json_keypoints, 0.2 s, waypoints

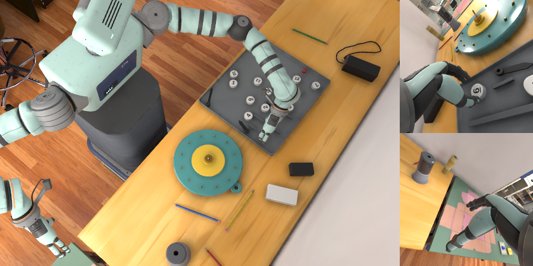R 361 -481 262, 1 0 -100, 94 -34 1, 81, tips 13 -10 103, 18 89 104, 3 90 105. L 627 235 44, 0 0 -100, -24 97 0, 40, tips 13 -13 104, 20 -66 106, 6 -66 105. Base. Camera 718 -310 1198, -23 31 -92, 79 61 1
{"right": {"points": [360.3, -481.6, 382.4, 313.7, -464.3, 262.1, 408.4, -498.2, 262.6], "thumb": [12.6, -10.4, 103.3], "index": [17.8, 89.0, 104.3], "middle": [3.4, 89.6, 105.3]}, "left": {"points": [626.6, 234.6, 164.5, 619.8, 264.0, 44.5, 634.1, 205.3, 44.5], "thumb": [12.9, -13.0, 104.4], "index": [19.6, -66.1, 105.6], "middle": [5.5, -66.0, 105.2]}, "base": [0.0, 0.0, 0.000]}

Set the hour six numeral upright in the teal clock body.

{"left": {"points": [626.3, 234.9, 147.1, 619.6, 264.3, 27.1, 633.9, 205.5, 27.1], "thumb": [13.1, -13.2, 104.5], "index": [19.6, -66.3, 105.7], "middle": [5.5, -65.6, 105.1]}, "base": [-0.1, 0.0, 0.000]}
